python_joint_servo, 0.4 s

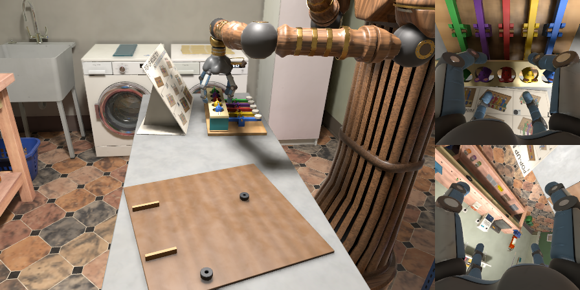R joints -51 115 59 89 -90 -96 -133, 774 -207 614, 57 3 -82, -1 100 3, 195, tips 0 -110 179, 109 0 179, 0 109 179, -109 0 179. L joints -10 91 -95 84 90 -84 39, 532 -301 113, 1 -2 -100, -57 82 -3, 122, tips 0 71 178, 71 0 179, 0 -71 179, -71 0 178. Torso joints 308. Base. Camera 897 1077 611, -23 -85 -46, -97 25 3
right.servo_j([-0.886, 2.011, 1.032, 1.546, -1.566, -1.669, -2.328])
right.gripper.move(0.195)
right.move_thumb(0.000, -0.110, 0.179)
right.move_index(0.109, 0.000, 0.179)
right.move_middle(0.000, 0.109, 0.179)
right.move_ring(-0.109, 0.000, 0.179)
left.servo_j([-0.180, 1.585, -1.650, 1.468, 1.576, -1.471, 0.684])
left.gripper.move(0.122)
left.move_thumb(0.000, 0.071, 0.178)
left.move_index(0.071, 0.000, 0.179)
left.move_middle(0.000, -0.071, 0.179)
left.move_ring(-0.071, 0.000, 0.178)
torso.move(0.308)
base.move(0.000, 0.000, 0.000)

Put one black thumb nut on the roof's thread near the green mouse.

right.servo_j([-0.886, 2.011, 1.032, 1.544, -1.566, -1.669, -2.327])
left.servo_j([-0.056, 1.612, -1.638, 1.600, 1.597, -1.483, 0.692])
left.gripper.move(0.087)
left.move_thumb(0.000, 0.052, 0.178)
left.move_index(0.051, 0.000, 0.179)
left.move_middle(0.000, -0.052, 0.179)
left.move_ring(-0.051, 0.000, 0.178)
